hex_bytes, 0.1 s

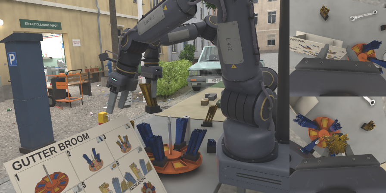R 16 178 1039, -7 100 -1, -46 -2 89, 37. L -106 170 781, -35 92 17, 43 0 90, 59. Base. Camera 473, -1 18 98, 100 6 0

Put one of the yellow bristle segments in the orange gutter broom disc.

8D86E88427F281086FD3D8007AB8027FE813803772800800800
